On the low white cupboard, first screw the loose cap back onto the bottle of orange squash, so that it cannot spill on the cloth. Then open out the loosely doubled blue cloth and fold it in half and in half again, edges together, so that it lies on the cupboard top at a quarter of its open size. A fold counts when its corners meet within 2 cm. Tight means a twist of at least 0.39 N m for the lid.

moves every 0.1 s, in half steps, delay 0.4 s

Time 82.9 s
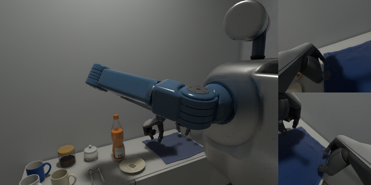C512 R577642554490599496445498584025t521534677i522599678m509561605r486557594l470555585e713594529 L525643529508600505562499422024t521465676i521401678m509439605r486443594l469444585e452525455

R504502491 Le484522477
hold
hold
L500498500499500498500
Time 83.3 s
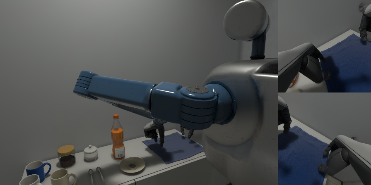C512 R580644548486599495459499591025t521534677i522599678m509561605r486557594l470555585e714598526 L528645522512599506541501409024t521465676i521401678m509439605r486443594l469444585e444532444

hold
hold
hold
hold
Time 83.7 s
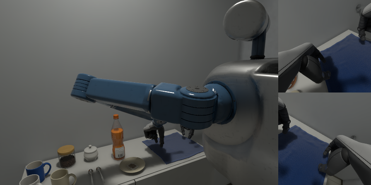C512 R580644548487599495459499591025t521534677i522599678m509561605r486557594l470555585e713598526 L528645522513599506541500409024t521465676i521401678m509439605r486443594l469444585e443533443

hold
R503500498 L502498499
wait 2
R501498497
hold
R502500496 L501500497
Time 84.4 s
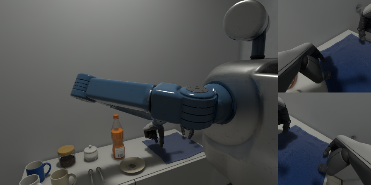C512 R580644548487599495459499591025t521534677i522599678m509561605r486557594l470555585e714598526 L528645523513599506541500409024t521465676i521401678m509439605r486443594l469444585e443533443

R509512495498498501500 L502514492500496500500
R515528493498496501500 L504528488501494502500
R513538494 L504538491
R507538496500498500500 L501536495e505524511
R501522497 L499524498
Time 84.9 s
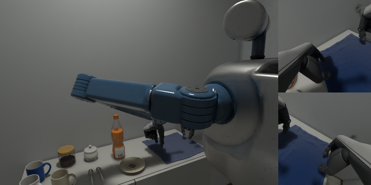C512 R581645547487599495459500591025t521534677i522599678m509561605r486557594l470555585e715598526 L528646522513599506541500409024t521465676i521401678m509439605r486443594l469444585e443534443

R499508498
hold
hold
hold
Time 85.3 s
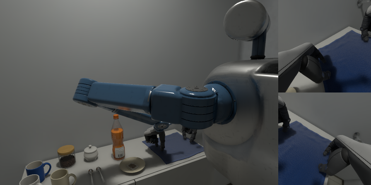C512 R582653547487599494457500590025t521534677i522599678m509561605r486557594l470555585e717599523 L528653521512599506543501410024t521465676i521401678m509439605r486443594l469444585e444539445

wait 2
R501502497 L501502497
R501504497 L501504497
R501506497 L501504497
R499504498 L501502497
L501504497t500495499i500505499m500500499r500500498l501500499
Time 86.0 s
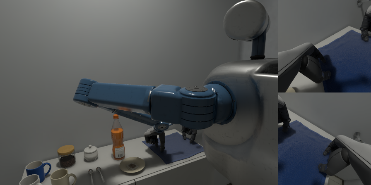C512 R582653547487599494457500590025t521534677i522599678m509561605r486557594l470555585e717600523 L528653521512599507543501410024t521465676i521401678m509439605r486443594l469444585e444540445

Ri499499500 Lt501491498i501509498m500500496r500500496l501499496
R501504497t500501500 Lt501490498i501510498m500500495r500500496
L500502500m500500495r500500496l501499496
R501504497i500499500 Lt500498500i500502500m500500495r500500496l501499497
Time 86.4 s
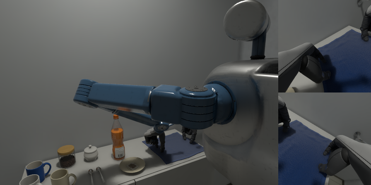C512 R582653547487599494457500590024t521534677i522599678m509561605r486557594l470555585e717600523 L528654521512599507543501410024t521465676i521401678m509439605r486443594l470444585e444540445

Lt499502501i499499501m500500496r500500496l500499497
Ri500498500 L501500497t499504501i499497501m500500496r500499496l500500497
Lt499503501m500498498l500499497
L501502497m500499501r499498499l500500499
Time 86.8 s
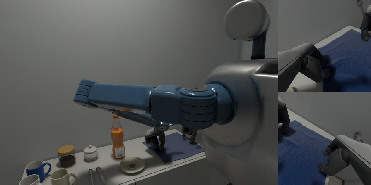C512 R582653547487599494457500590024t521535677i521599678m509561605r486557594l470555585e717600523 L528655521512599507543501410009t522455674i523411676m509439598r486443589l470443580e445541446

L501504497t500503501i500498501m500500503r499499502l500501502
Lm500500504r500500503l500501503
Ri500498499 Li500498501m500500504r500500504l501501503
Lm500500504r500500503l501501503
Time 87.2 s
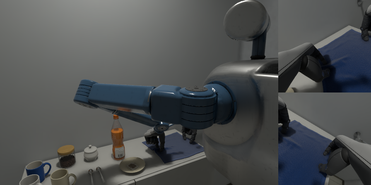C512 R582653547487599494457500590024t521535677i521598678m509561605r486557594l470555585e717600523 L528655521512599507543501410013t522457675i522409677m509438594r486442584l470442576e445541446

Lm499500503r500500503
Rt501500500 Lt499503501m499500503l500500502
Ri500501500 Li499499500
Rt500504500i500498500 Lt500492499i500509498m500500501
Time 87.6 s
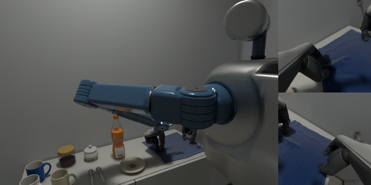C512 R582654547487599494457500590023t521535677i521597678m509561605r486557594l470555585e717600523 L528655521512599507543501410013t522457675i522408678m509438599r486442588l470444579e445541446

Ri500498501 Lt502479494i503522493m500499497r500500497l501500498
Rt500505500 Lt503466488i505534487m500500495r500500496l501499497
Rt500504500i500496500 Lt503472489i505527489r500500496l501499497
Rt500504500i500495500 Lm500500496r500499496l501499497
Rt500504500i500494500 L501502497t503474489i504524489m500500496r500499496l500499497
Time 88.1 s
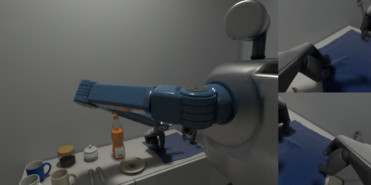C512 R582654547487599494457500590021t522537677i522597678m509562605r486557594l470555585e717600523 L528655521512599506543501410000t522449674i523418675m509438601r486442590l470444581e445541446

Rt500504500i500495500 Lt501473488i500526488m500500496r499499496l500499497
Rt499504500i500494500 Lt500472489m500500496r499499496l500499497
Rt499504500i500494500 Li499527488m500499496l500499497
Rt499504500i500494500 L502504499t500471488r500498497
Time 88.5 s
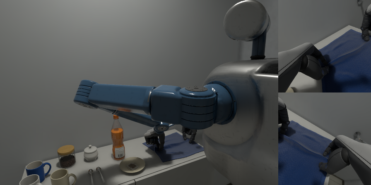C512 R582653547487599494457500590015t522541677i522594678m509562605r486557594l470555585e717600523 L528655521512599507543501410000t525445673i529422675m509438596r486441585l470443577e445541446

Rt500505500i501493500 Lt501470487i501529486m500498498
Rt500505500i501493500 Li506530486
Rt500505500i501493500 L498504497
Rt500505500i501493500
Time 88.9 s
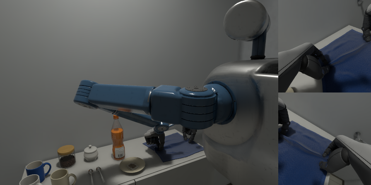C512 R582653547487599494457500590007t521546677i522587679m509562605r486557594l470555585e717600523 L529655521512599507543501410000t521444674i523422675m509437590r486440580l469441573e445541446

Rt500505500i501492499 Lt504469487
Rt500506499i501492498
R501504497t500507499i501492498
Rt500511496i501488496m500500499r500500499l500500499 Li506531486
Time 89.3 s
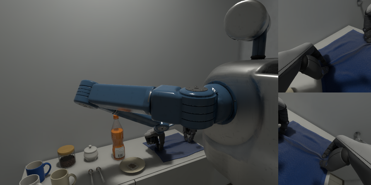C512 R582653547487599494457500590000t522552677i523579679m509562605r486557594l470555585e717600523 L529655521512599507543501410000t521444674i523422675m509436589r486439580l469441573e445541446

Rt502526490i505473489m500500496r500501496l500501497
Rt504539483i508460481m500500495r500500496l501501496 Lt504469486
Rt504542481i508459479m500500495r500500496l501501496 Lt504468486i506531485
Rm500500495r500500496l501501496
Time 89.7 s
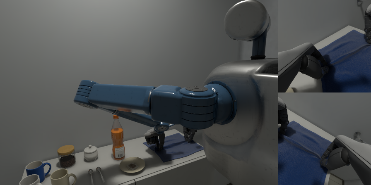C512 R582653547487599494457500590000t522553677i523576679m509562605r486557593l470555584e717600523 L529655521512599507543501410000t521444674i523422676m509436589r486439580l469441573e445541446

Rm500500496r500501496l501501497
Rm500500496r500501496l501501497
Ri508459479m500500496r500501496l500501497
Rm500500496r500501496l500501497
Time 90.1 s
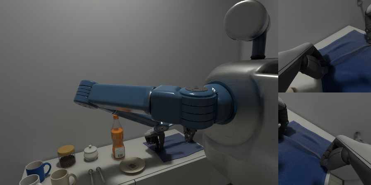C512 R582653547487599494457500590000t522554677i523574679m509562599r486557589l470557580e717600523 L528655522512599507543501410000t521444674i524422676m509436589r486439580l469441573e445541446

Rm500501496r500501496l500501497 L501504497
R501490497m500501497r499501497 L501490497
R501470497m500502498r499502498l500501498 L500470496
R500444493m500501498 L500444493t504467486e496464490
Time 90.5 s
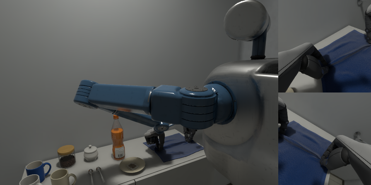C512 R582653547487599494457500590000t522554677i523574679m509562593r486558583l470558575e717600523 L528655521512599507543501410000t522444674i524422676m509436589r486439580l469441573e445541446

R503424486r500502499 L504426488e494450487
R507418477 L510418478i506532485e495446484
R511422468 L512422467e496452482
R511424460 L512424462e494452478
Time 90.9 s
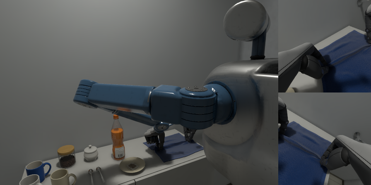C512 R582650547487599494457500590000t522554677i523574679m509564590r486560580l469560572e717598524 L528652521512599506543501410000t521444674i524422676m509436589r486439580l469441573e444538444

R512426458 L513426459t505466485e496452479
R512426458 L513426459i507533484
R512428458 L514428458
R510436463 L513438464497500499500
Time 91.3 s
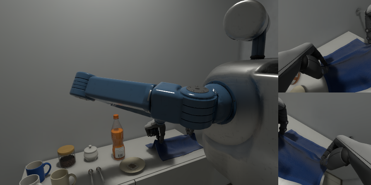C512 R584634542487599494458499591000t522554677i523574679m509564589r486561579l469560572e717593527 L530636516512599507543501410000t521444675i523422676m509436589r486439579l469441573e442528440

R508450471 L510450470e502464485
R506470482 L506470482
R502486492 L503486493
hold
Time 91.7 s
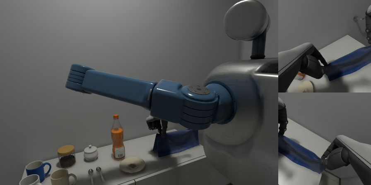C512 R587619534486599495458499591000t522554677i523574679m509564589r486561579l469560572e716589530 L533621509512599507543501410000t521444675i523422676m509436589r486439579l469441573e441519434

hold
R501498497 L501498497
hold
hold
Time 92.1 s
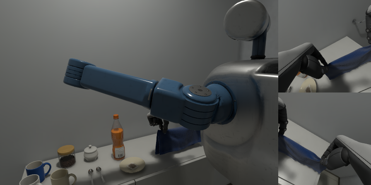C512 R588614531487599494457500590000t522554677i523574679m509564589r486561579l469560572e715588531 L534616506512599507543501410000t521444675i523422676m509436589r486439579l469441573e441516433

hold
hold
hold
hold
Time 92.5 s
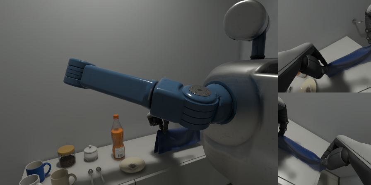C512 R588614531487599494457500590000t522554677i523574679m509564589r486561579l469560572e715588531 L534616506512599506543500410000t521444675i523422676m509436589r486439579l469441573e441516433

hold
hold
hold
hold
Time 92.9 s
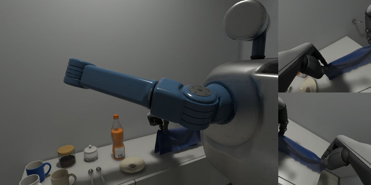C512 R588614531487599494457500590000t522554677i523574679m509564589r486561579l469560572e715588531 L534616506512599506543500410000t521444675i523422676m509436589r486439579l469441573e441516433

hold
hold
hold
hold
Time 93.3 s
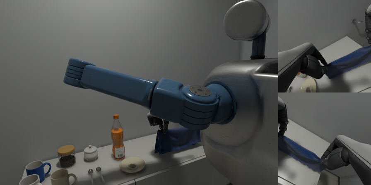C512 R588614531487599494457500590000t522554677i523574679m509564589r486561579l469560572e715588531 L534616506512599506543500410000t521444675i523422676m509436589r486439579l469441573e441516433

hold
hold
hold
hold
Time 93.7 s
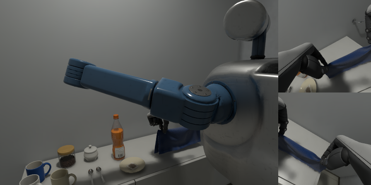C512 R588614531487599494457500590000t522554677i523574679m509564589r486561579l469560572e715588531 L534616506512599506543500410000t521444675i523422676m509436589r486439579l469441573e441516433

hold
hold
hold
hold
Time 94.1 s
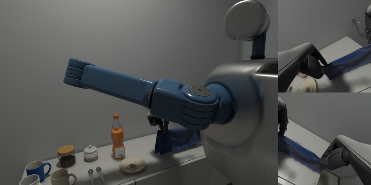C512 R588614531487599494457500590000t522554677i523574679m509564589r486561579l469560572e715588531 L534616506512599506543500410000t521444675i523422676m509436589r486439579l469441573e441516433

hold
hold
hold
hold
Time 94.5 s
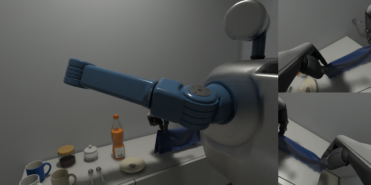C512 R588614531487599494457500590000t522554677i523574679m509564589r486561579l469560572e715588531 L534616506512599506543500410000t521444675i523422676m509436589r486439579l469441573e441516433

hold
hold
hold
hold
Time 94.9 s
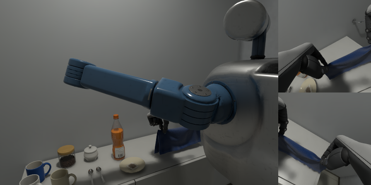C512 R588614531487599494457500590000t522554677i523574679m509564589r486561579l469560572e715588531 L534616506512599506543500410000t521444675i523422676m509436589r486439579l469441573e441516433

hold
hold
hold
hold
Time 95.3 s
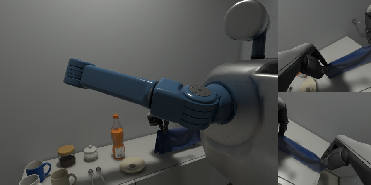C512 R588614531487599494457500590000t522554677i523574679m509564589r486561579l469560572e715588531 L534616506512599506543500410000t521444675i523422676m509436589r486439579l469441573e441516433

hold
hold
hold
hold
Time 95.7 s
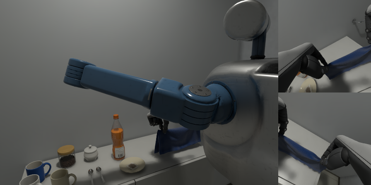C512 R588614531487599494457500590000t522554677i523574679m509564589r486561579l469560572e715588531 L534616506512599506543500410000t521444675i523422676m509436589r486439579l469441573e441516433

R493508511 L494506513
R486518527 L485516530
R478530544e494506501 L477530547
R473536556 L475536555
R474540561 L473540559e504524518
R473542559 L472542557e504522518
R473544556 L473542556e505526520
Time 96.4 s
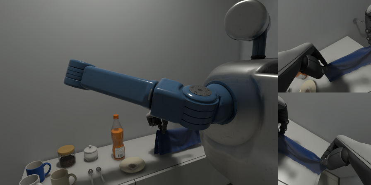C512 R585618536488599493457501590000t522554677i523574679m509564589r486561579l469560572e714589531 L531619511512599506543500410000t521444675i523422676m509436589r486439579l469441573e441518434

R473544556 L473544556e506530522
R474544558 L472544557e506530522
R474544558 L472546557e507530524
R473546556 L473544559e508530525
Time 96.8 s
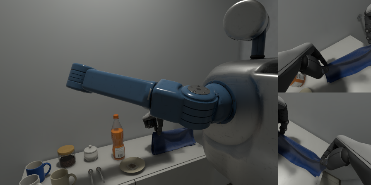C512 R579627549488599493457501590000t522554677i523574679m509564589r486561579l469560572e711591532 L526628524513599505543499410000t521444675i523422676m509436589r486439579l469441573e442523438

R473544556 L474544558e513532529
R474540553 L477540554e511528526
R476536550 L477536547e513526525
R480528545 L479526543e511520522
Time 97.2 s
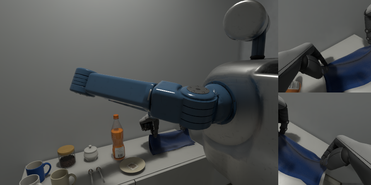C512 R573638562488599493457502590000t522554677i523574679m509564589r486561579l469560572e707595532 L519639537513599505543499410000t521444675i523422676m509436589r486439579l469441573e444528443

R482524536 L484522535e514520522
R487516532 L487518532
R488514526 L488516526
R492504517 L492506517
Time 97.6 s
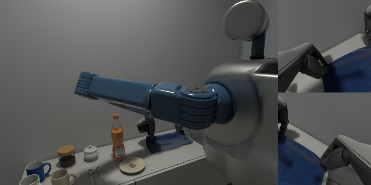C512 R569645572488599493457502590000t522554677i523574679m509564589r486561579l469560572e701597533 L515646546513599505543499410000t521444675i523422676m509436589r486439579l469441573e446532448

hold
hold
hold
hold
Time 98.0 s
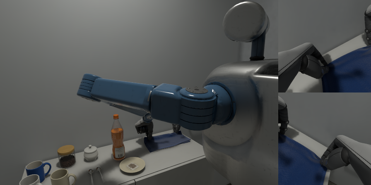C512 R566649577488599493457501590000t522554677i523574679m509564589r486561579l469560572e698599533 L512650552513599506543500410000t521444675i523422676m509436589r486439579l469441573e448534450

hold
Rt504536484i507465483m500500502r499500501l501499501 Lt504470488i505529487m500500502r499500501
Rt501515493i501492496m500501505r500497504l501498505 Lt502490495i502510495m500502507r500501502l501502505
Rt500490499i499514499m500499512r500498507l501497509 Lt500512501i498488501m500502512r500502507l502504507
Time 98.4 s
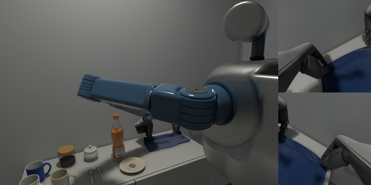C512 R566649577488599494457500590000t522554677i523574679m509564589r486561579l469560572e698599533 L512650552512599506543500410000t521444675i523422676m509436589r486439579l469441573e448535450

R501498497t499481500i498523501m500498513r500498512l501497510 Lt499520501i497480501m500501512r500503512l501502506
Rt499477501i498524499 Lt500522502i497478502l500501503
Rt500487501i499513500m500499505r500499506 L499498498t500512501i499489501r500501506l500500502
Rt500497500i499503499l500500501 Lt500503500i499498500m500500503l500500502
Ri500499500 Lt500499500i500502500l501500502
